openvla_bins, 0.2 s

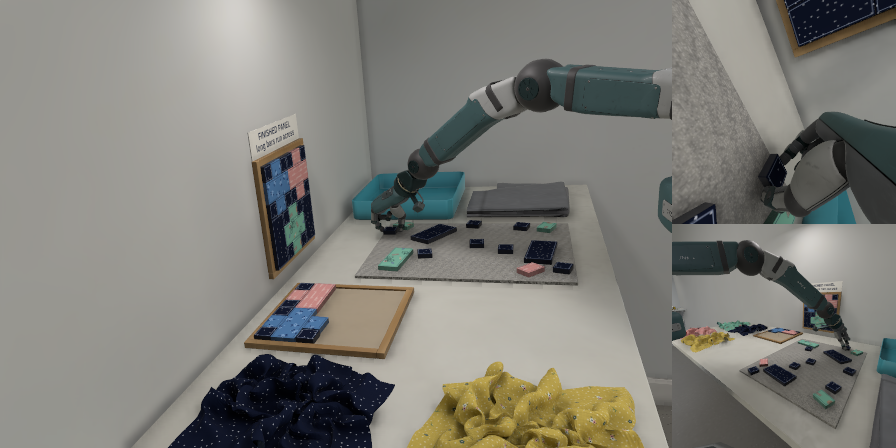R 147 10 1535, 23 70 68, -94 0 33, 18, tips 15 24 124, 15 71 125, 6 44 73. Base. Camera 518, -10 -95 -30

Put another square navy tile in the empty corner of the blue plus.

125 118 119 125 128 128 42 128 128 128 128 128 128 128 128 127 128 128 128
